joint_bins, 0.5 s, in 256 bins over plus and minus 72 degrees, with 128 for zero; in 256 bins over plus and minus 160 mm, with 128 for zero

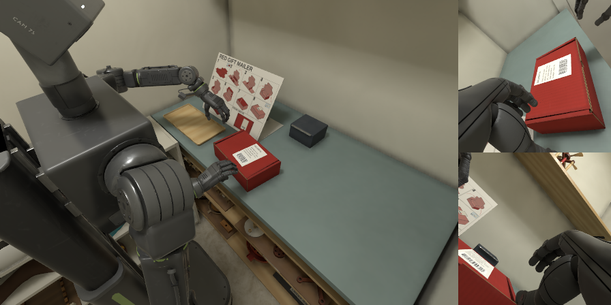R joints -20 19 -56 125 -95 -67 81, 340 -60 902, 81 -14 -57, 56 -9 82, 35, tips 13 16 105, 18 63 105, 3 63 105, -11 64 102, -23 65 92. L joints 56 59 -63 108 94 -54 -32, 480 166 932, 3 -8 -100, -34 94 -9, 62, tips 13 -2 104, 18 -76 105, 3 -76 105, -11 -77 102, -22 -76 91. Torso joints 732. Base. Camera 25 -458 1488, 45 56 -70, 74 -67 -6

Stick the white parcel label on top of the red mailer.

done
